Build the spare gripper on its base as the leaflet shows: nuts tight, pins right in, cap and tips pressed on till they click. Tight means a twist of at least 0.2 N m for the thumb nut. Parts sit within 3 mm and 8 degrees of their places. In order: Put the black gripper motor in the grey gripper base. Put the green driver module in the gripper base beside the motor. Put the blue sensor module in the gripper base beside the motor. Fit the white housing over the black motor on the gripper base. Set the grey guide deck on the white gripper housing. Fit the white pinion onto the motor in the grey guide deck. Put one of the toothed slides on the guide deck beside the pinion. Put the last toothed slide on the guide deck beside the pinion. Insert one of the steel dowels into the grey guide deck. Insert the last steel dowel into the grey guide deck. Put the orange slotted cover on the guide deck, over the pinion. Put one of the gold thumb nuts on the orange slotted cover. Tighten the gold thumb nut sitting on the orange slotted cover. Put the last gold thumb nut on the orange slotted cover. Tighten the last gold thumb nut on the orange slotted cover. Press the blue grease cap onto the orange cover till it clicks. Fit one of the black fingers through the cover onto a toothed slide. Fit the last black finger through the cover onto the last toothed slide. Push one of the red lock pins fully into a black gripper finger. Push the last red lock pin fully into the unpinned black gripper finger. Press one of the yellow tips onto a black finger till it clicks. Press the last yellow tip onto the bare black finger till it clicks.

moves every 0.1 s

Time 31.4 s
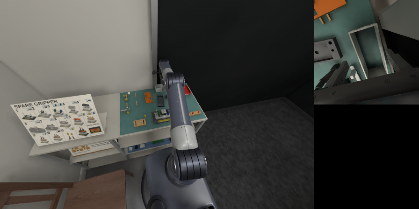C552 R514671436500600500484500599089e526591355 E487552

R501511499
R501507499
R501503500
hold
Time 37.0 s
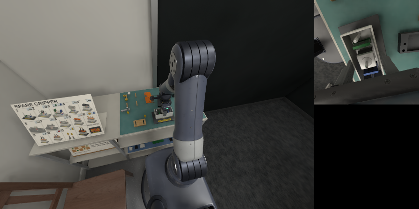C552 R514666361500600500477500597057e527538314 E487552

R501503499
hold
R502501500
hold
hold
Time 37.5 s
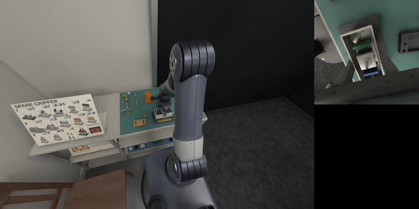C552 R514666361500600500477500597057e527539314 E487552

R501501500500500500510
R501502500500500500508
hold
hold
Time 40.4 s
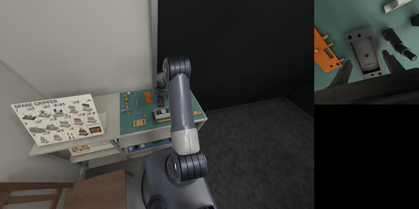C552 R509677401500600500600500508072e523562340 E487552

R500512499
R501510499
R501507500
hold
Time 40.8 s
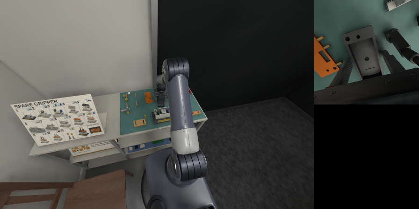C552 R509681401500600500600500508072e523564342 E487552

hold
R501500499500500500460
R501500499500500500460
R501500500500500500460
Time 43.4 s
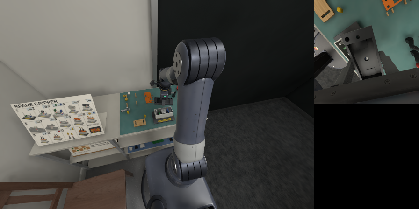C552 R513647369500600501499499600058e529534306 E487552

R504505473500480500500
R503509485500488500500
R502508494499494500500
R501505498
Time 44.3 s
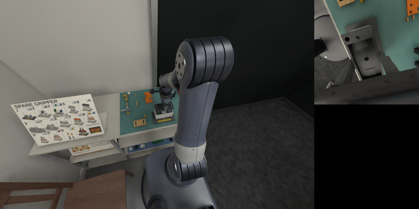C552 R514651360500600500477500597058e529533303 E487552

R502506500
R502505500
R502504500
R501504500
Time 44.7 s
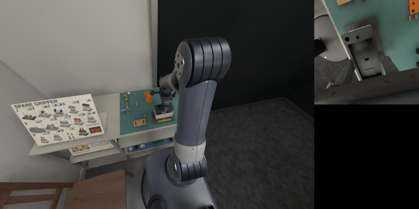C552 R514653360500600500477500597058e529533304 E487552

R501503500
hold
hold
R501503500
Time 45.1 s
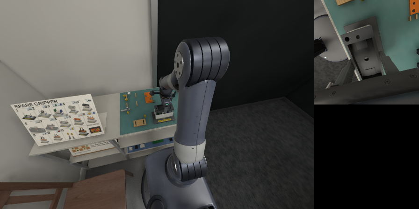C552 R514654361500600500477500597058e529534305 E487552

R501506500
R501509500
R502510499
R502509499
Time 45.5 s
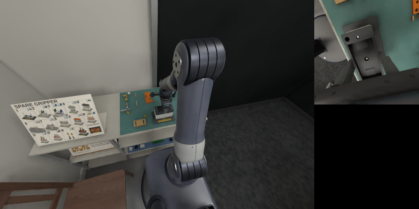C552 R514658360500600500477500597058e528535307 E487552

R501508500
R501507500
R501505500
R501503499
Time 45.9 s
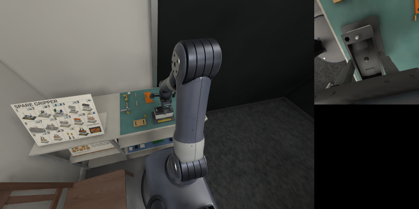C552 R514660361500600500477500597058e528536310 E487552

R501503499
hold
hold
R502502500500500500510
R502502500500500500508
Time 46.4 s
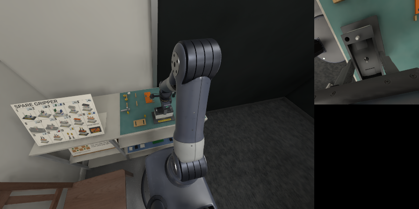C552 R514661361500600501477499597060e528536310 E487552

hold
hold
R501495499
R501484499
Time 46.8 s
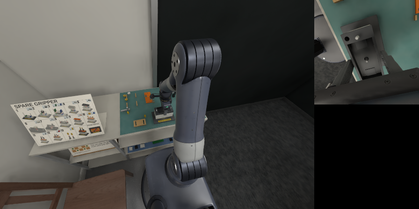C552 R514660360500600500477500597066e528536309 E487552

R496478504501498500472
R487480511502495500500
R474489521503492499500
R462500531505488498500
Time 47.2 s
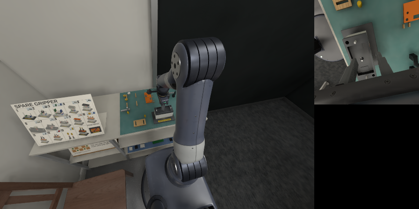C552 R508652365501600503471497596039e526534306 E487552

R453507537506485497500
R451509539507482496500
R450510540508480496500
R450510540508479495500
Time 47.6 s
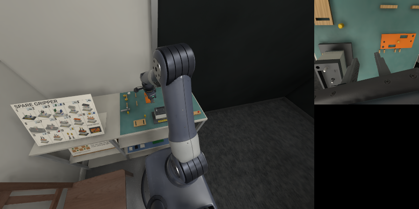C552 R486655382504599514447491584038e514542316 E487552

R450510540508478494500
R450509540508478493500
R449509540508478492500
R450509540508479492500
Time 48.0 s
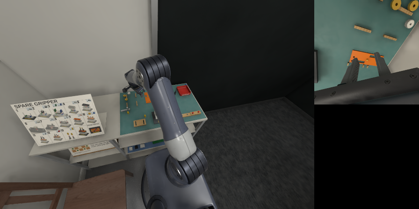C552 R463659399509596527421490561038e500556325 E487552

R451510540508480492500
R452512539507482492500
R457517535506485493500
R465523530505488494500
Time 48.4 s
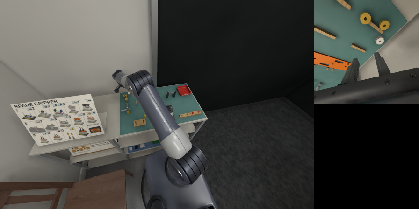C552 R444663413511592537408495540038e486576333 E487552

R477524522503491496500
R488521514502495498500
R496514507502497499500
R499507502
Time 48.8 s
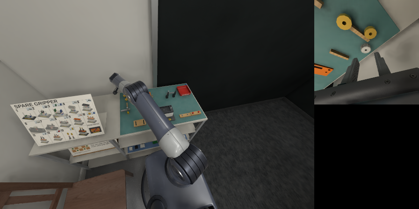C552 R435672422512590542404500529038e481591336 E487552

R501503500
hold
hold
hold
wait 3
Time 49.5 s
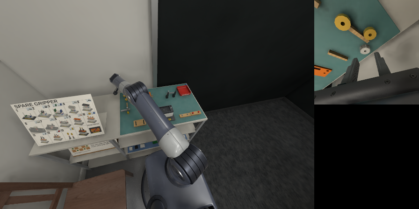C552 R434673422512590542404499529038e481592337 E487552

R502499498
hold
hold
hold
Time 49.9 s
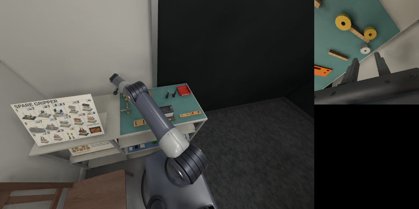C552 R435673422512590542404499529038e481591337 E487552

R501507498
R501512498
R501514498500499500500
R501512498
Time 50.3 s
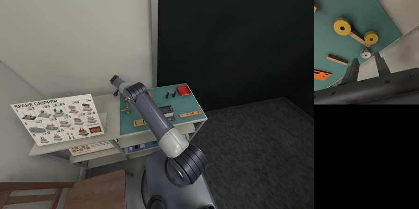C552 R434677422512590542404499528038e481594337 E487552

R501510498
R501506499
hold
hold
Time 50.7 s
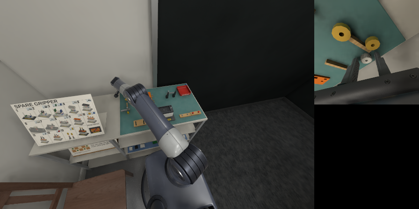C552 R434680422512590542404499528038e480596337 E487552

R502500499500500500462
hold
hold
hold
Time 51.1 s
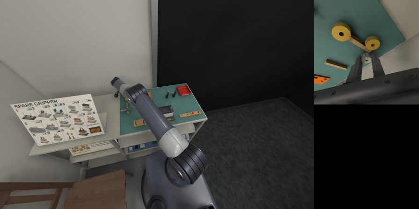C552 R434680422512590542404500528023e480596337 E487552

hold
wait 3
R503489497500502501500
R507478495499505503500
R519473486497514506500
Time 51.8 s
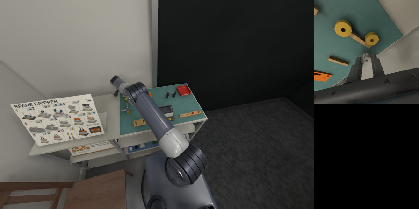C552 R435675421512590542405498531023e481591337 E487552

R533477475495523509500
R542480467493531512500
R546485465491536512500
R544488466491539511500
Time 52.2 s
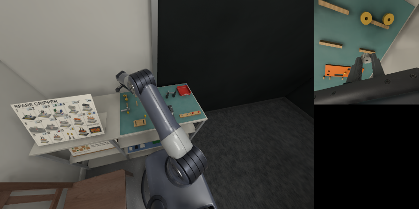C552 R451666409511595528428489569023e491571333 E487552

R541490468491539509500
R540490469490540507500
R538490470490540505500
R537490470491541502500
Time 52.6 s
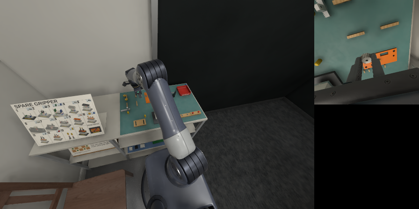C552 R468662396511599508480494598023e501560330 E487552

R536490470491540500500
R537490471490540499500
R537490471490540498500
R538489470491541495500
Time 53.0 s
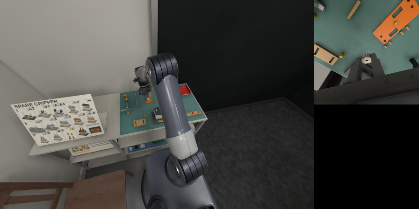C552 R483657384511599488539507592023e510553328 E487552

R540488468490540493500
R543488467490539491500
R545488466490538489500
R544489466491534489500
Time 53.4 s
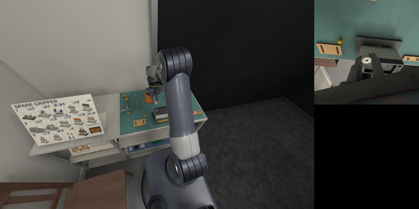C552 R501652370510594468585509553023e519547324 E487552

R540494470493527490500
R529502479495518492500
R516509488497510495500
R507509495498505498500
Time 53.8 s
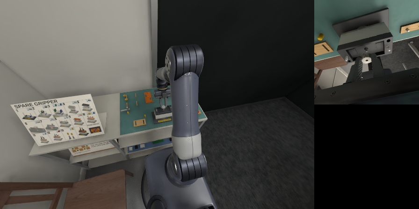C552 R514652361510591459597501525023e524545323 E487552

R503506498499502499500
hold
hold
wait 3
R501501500
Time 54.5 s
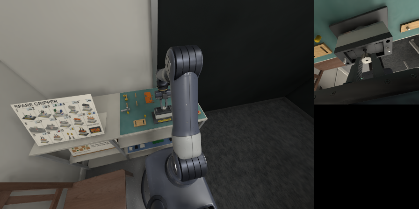C552 R514653360510590458597500523023e525545324 E487552

hold
R501501500
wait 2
R501504500
R501506500
R501506499
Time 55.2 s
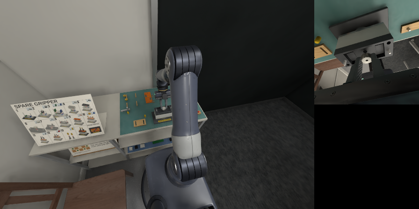C552 R514654361510590458597500523023e524546325 E487552

R501505499
R501505499
R501505500
R501505500
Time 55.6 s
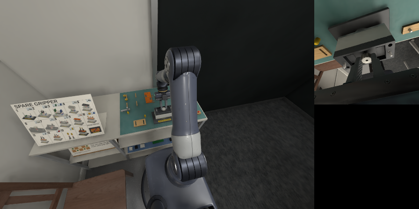C552 R514656361510590458597500523023e524547326 E487552

R501506500
R501506499501500500500
R502505499
R502503500
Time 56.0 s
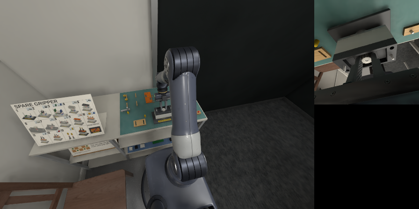C552 R514658360510590458597500523023e524548326 E487552

hold
hold
R501502500500500500510
R501502500500500500508
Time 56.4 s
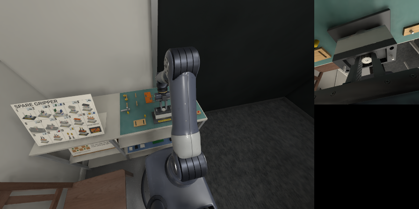C552 R514659361510590458597500523029e524548327 E487552

hold
hold
R501496499
R500486499
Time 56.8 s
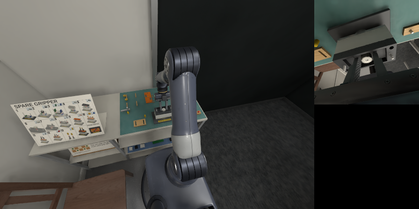C552 R514657360510590458597500523031e524548326 E487552

R492481501502500501495
R479485505503499501500
R464494508505499501500
R450504511508499502500
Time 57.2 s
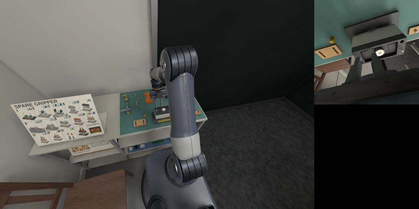C552 R502652363509593464597500524026e520545323 E487552

R442510512510499503500
R440512513511499503500
R440512513512499504500
R438512514513499504500
